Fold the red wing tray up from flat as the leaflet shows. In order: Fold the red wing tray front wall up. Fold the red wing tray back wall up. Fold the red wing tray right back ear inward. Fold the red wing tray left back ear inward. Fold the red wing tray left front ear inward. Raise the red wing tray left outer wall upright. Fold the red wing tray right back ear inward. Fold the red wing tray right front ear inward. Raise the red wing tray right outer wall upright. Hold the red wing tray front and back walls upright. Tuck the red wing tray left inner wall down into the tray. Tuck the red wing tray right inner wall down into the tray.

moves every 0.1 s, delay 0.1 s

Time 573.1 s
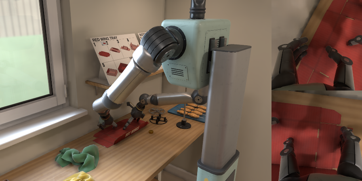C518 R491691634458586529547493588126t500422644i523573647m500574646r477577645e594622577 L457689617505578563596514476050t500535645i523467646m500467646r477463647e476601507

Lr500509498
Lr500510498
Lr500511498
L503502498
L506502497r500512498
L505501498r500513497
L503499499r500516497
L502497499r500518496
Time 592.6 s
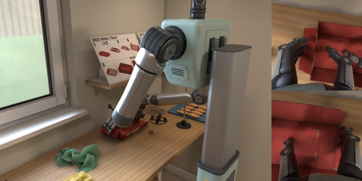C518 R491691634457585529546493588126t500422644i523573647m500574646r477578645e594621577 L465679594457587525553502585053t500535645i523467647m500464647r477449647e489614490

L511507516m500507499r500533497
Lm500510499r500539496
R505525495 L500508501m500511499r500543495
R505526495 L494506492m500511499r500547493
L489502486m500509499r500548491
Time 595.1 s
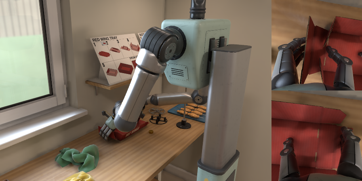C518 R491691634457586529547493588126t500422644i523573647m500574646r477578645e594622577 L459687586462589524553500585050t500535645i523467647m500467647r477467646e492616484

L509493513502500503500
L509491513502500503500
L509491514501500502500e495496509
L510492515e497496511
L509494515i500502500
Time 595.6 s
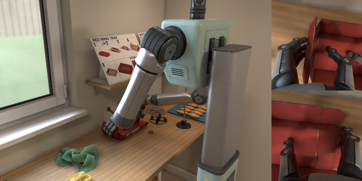C518 R491691634457586529547493588126t500422644i523573647m500574646r477578645e594621577 L464682593458587526553500585051t500535645i523466647m500466647r477467646e490615489

L509496515
L509499514m500502500
L506500511r500502500
L503501508
Lm500502500r500505500
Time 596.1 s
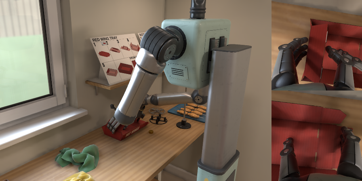C518 R491691634457586529547493588126t500422644i523573647m500574646r477578645e594621577 L469681599458587526553501585051t500535645i523468647m500467647r477464647e492614495

hold
Lr500506499
Lr500507499
L498500501
L493497494r500507499
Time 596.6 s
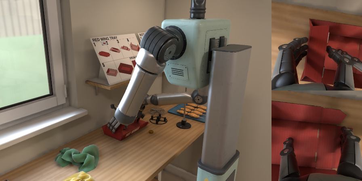C518 R491691634457586529547493588126t500422644i523573647m500574646r477578645e594621577 L469681599458587526553500585050t500535645i523468647m500468647r477465647e492614496

L488494485m500499500r500507499
L484493480m500499500
L484491480
L484485481r500501500
L485481482r500497501
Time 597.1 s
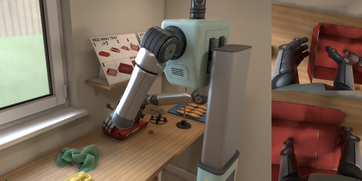C518 R491691634457586529547493588126t500422644i523573647m500574646r477578645e594621577 L462676590458587526553500585050t500535645i523468647m500467647r477471646e490615487

L490488489
L495497497
Lr500498500
hold
hold
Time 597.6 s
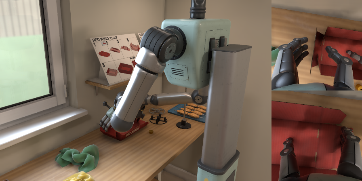C518 R491691634457586529547493588126t500422644i523573647m500574646r477578645e594621577 L459672586458587526553500585050t500535645i523468647m500467647r477468647e489615481

hold
R503506497t500509504i500496501m500496502r500491503 L501487502500508501500
R501486499t500520506i500490502m500491503r500486504 L503474503499516502500e499501488
R499469502502498499500t500531508i500485504m500485505r500480506 L505476506499518502500e502501492
R500461504502496502500t500531506i500485503m500485504r500484504 L510486508499518502500
R501474507502490504500t500524502i500489502m500488502r500488502 L514496512500519502500
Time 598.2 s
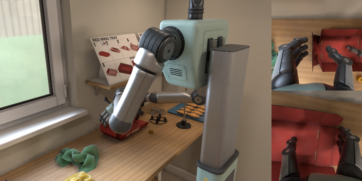C518 R490685635459587529545492589113t500436649i523565649m500567649r477566649e595622577 L459664588461586533568503574050t500535645i523468647m500467647r477467647e489616478

R502507498500502500500t500483494i500508496m500508496r500508496 L499500496501495500500
Rt500480493i500508496m500508496r500508496
Rt500483493i500504496m500505496r500504496
Rt500498496i500495498m500496498r500495498
Rt500506498i500491499m500491499r500491499
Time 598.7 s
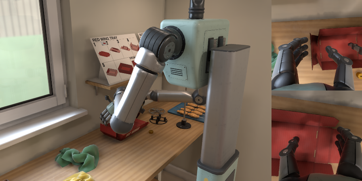C518 R491682635458586529545492589110t500436647i523563647m500565648r477563647e595622576 L460663588461586534569503572050t500535645i523468647m500467647r477467647e489616477

R501499500500499500500t500509499i500490500m500490499r500490500 L502499500500502500500
R500495503501495501500t500511500i500489500m500489500r500489500 L506500504499507501500
R499490506501491503500t500507500i500489500m500489500r500488500 L510501507499512502500
R499489508501489503500t500506500i500488500m500488500r500488500 L511501509500514502500
R498490509502489503500t500506500i500488500m500488500r500488500 L512501510500514501500
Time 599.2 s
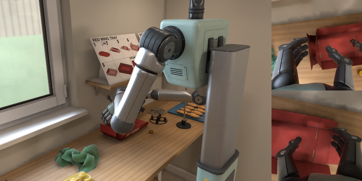C518 R490680636455585527539492592086t500447645i523548647m500550647r477549647e595622576 L462663590464586537576504565050t500535645i523468647m500467647r477467647e490616478

R498492511502486504500t500507500i500488500m500488500r500488500e496499510 L513504513500516502500e501501507
R497496513502483505500t500508500i500495500m500489500r500495500e494498516 L514507516499518502500e498500510
R497497516502482505500t500509500i500495500m500495500r500495500 L513508516499519502500
R496498516502482505500t500509500i500497500m500496500r500497500 L512509515499518502500
R496497515502482505500t500510500 L509512511499518502500
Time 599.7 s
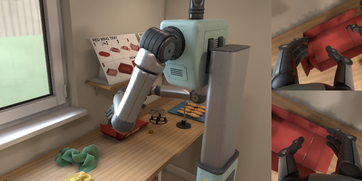C518 R488677643443581516513490599062t500455645i523536647m500535647r477536647e593621581 L469666598473585546592508538050t500535645i523468647m500467647r477467647e490616481

R497497514502482505500t500506499i500496499m500495499r500496499 L507515508500519502500
R497498514502482505500t500516496i500490498m500490498r500490498 L504517504500518502500
R496501515502482504500t500501500i500499500m500500501r500499500 L502519501499518503500
R495506514502483500500t500503500i500501501m500501501r500500501 L501520500499518502500e487493506
R496514512503485496500t500497501i500505501m500505501r500505501 L500521501500519502500
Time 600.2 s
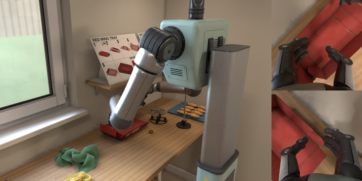C518 R485676651434575498481485597041t500469644i523528645m500528646r477528645e587615598 L472674603486585551599514505050t500535645i523468647m500467647r477467647e488615484

R497525506503491490500 L499521501500518502500
R498531499502497486500 L498521501499517502500
R500519497501500490500 L498518500499514502500
R501505498501500496500 L499513500500510501500
L500506500500506501500
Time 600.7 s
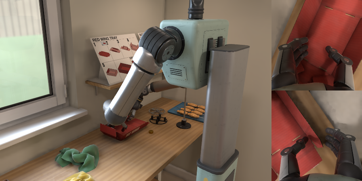C518 R484688654447584492464487592049t500466645i523533647m500533647r477533647e576606609 L472686604499585553595518473050t500535645i523468647m500467647r477467647e482611489

hold
hold
hold
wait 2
R500498498 L501499498
R499498498 L501498497
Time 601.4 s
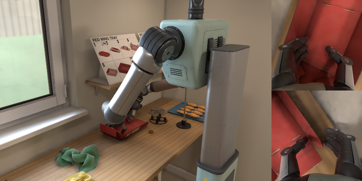C518 R484688654448585492464487592049t500466645i523533647m500533647r477533647e576606608 L472688605501585553593518468050t500535645i523468647m500467647r477467647e481611490

hold
hold
hold
L501500499
L501502498
R501499498 L501505497
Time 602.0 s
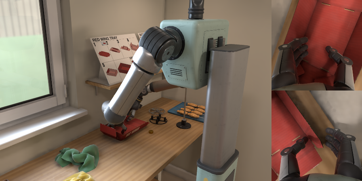C518 R483688653448585492464487592049t500466645i523533647m500533647r477533647e576606608 L472688604501585553593518468050t500535645i523468647m500467647r477467647e481611490

L500506497
L500508497
L499511496
L499512496
L498513496
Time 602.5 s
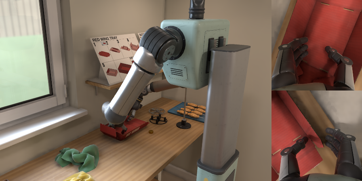C518 R484688653447585492464486592049t500466645i523533647m500533647r477533647e576606608 L473689604502584553593517468048t500533644i523468647m500467647r477467647e482611490

L498513495t500503501
hold
hold
R507499490500505499500 L499514495t500504502
R515499479500511499500
R517499474499514499500 Lr500499500
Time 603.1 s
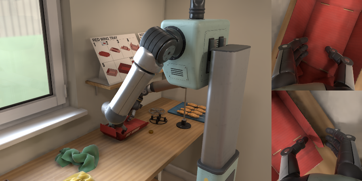C518 R485688652448585494467487593049t500466645i523533647m500533647r477533647e578608606 L473689604503584554593517468048t500533644i523468647m500467647r477468646e482611490

R513497475498515499500 Lt500504502
R508497474498515499500
R504498472499515499500 Lt500505502
R497498472499515499500 Lt500506503
R492498472498514499500i500498500
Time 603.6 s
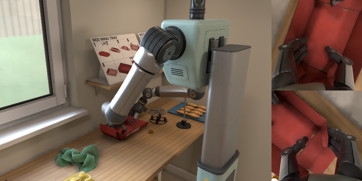C518 R492687638449586506493489599049t500466645i523534647m500533647r477533647e592619587 L473689604503584554593517468048t500533644i523468647m500467647r477467646e482611490

R487499476499509499500
R484500481500504499500i500497500 Lt500506503
R482499487500502500500i500497500 Lt500507502
R483500491i500497500
R488500495
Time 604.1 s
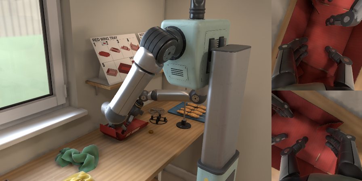C518 R485686627452587512509491599049t500466645i523533647m500533647r477533647e591621579 L473689604504584554593516468048t500533645i523468647m500467647r477467646e482611491

R497498499 Lt500507502
R514488505e512501500 Lt500507502
R531479511501500499500i500501500
R541477512
R544482509501500498500
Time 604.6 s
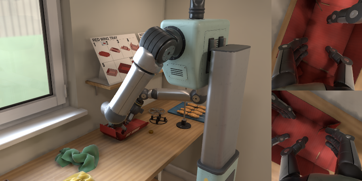C518 R488681628452587513509490599049t500466645i523531647m500533647r477533647e594621578 L472689604504584554594516468049t500534645i523468647m500467647r477467646e482610491

R546489505502500498500i500501500 Lt500507502
R547494501503499497500
R547497499503499497500 Lt500508502
R545501500503500497500
R533517500
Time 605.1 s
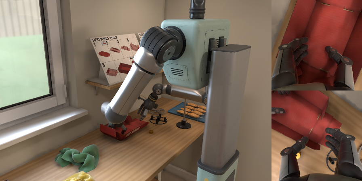C518 R513675630455588516507485599049t500466645i523532647m500533647r477533647e610622570 L472689604504584554594516468049t500534645i523468647m500467647r477467646e482610491

R517529501501500499500e522496506 Lt500508501
R499524507
R485509512500500500500
R478498511498500501500 Lt500509502
R476494508497500502500
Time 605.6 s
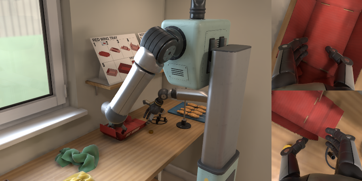C518 R520685633457588518507483598049t500466645i523532647m500533647r477533647e616621572 L472689604503584554594516468049t500534644i523468647m500467647r477467646e482610491

R476493503497500503500
R477493498497500503500
R478495492497500502500t500499501
R481498487498500501500
R483499483499501501500 Lt500508502
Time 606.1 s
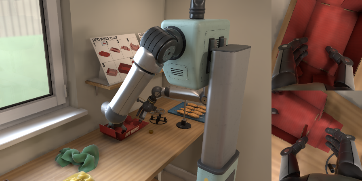C518 R507682633453587513508490599049t500466645i523532647m500533647r477533647e605622574 L472689604504584554594516468050t500534644i523468647m500467647r477467646e482610491

R488500483499501501500
R493501488t500499500
R497499496 Lt500507502
R503488514
R507478530500502501500
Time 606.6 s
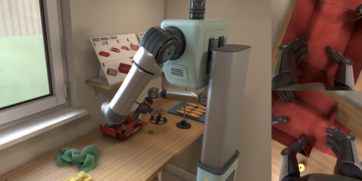C518 R502681627452587512509491599050t500465645i523532647m500533647r477533647e603623572 L472689604503584554594516469050t500534645i523468647m500467647r477467646e482610491

R508482533499508501500t500501500e491499508
R507492526498515501500e498499505
R507499520498518500500
R506502516498518501500
R505502515498518501500 Lt500507503
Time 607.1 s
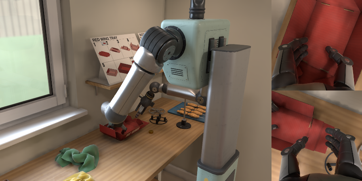C518 R505675641454587519527494596050t500465645i523532647m500533647r477533647e600622574 L472689604504584554594516468049t500534645i523468647m500467647r477467646e482610491

R505502515498518501500
R505503515499518501500 Lt500506503
R504506514499518501500 L500515495t500507502
R502514511498516501500
R500522508498513501500
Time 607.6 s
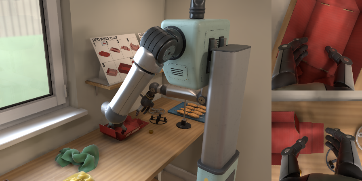C518 R508676649460586530558498582050t500466645i523532647m500533647r477533647e601622575 L472688604504584554594516468049t500534645i523468647m500467647r477467646e482610491

R500526503500508500500e500499507
R499524499e502500506 Lt500507501
R499514498e501500503
R499504499500500500500
hold
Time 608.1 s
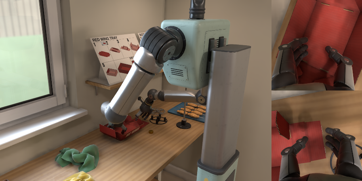C518 R508688651463587534568500574050t500466645i523532647m500533647r477533647e600622577 L472689604504584554594516468049t500534645i523468647m500467647r477467646e482611491

Lt500506502
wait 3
R499501501
hold
hold
Lt500506502
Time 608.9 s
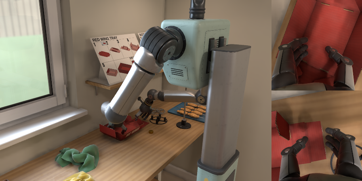C518 R508688651463587534568500574050t500466645i523532647m500533647r477533647e600622577 L472689604504584554594516468049t500534645i523468647m500467647r477467646e482610491

hold
R500501500
R500502500
R500503500
R499504500
R500500500
hold
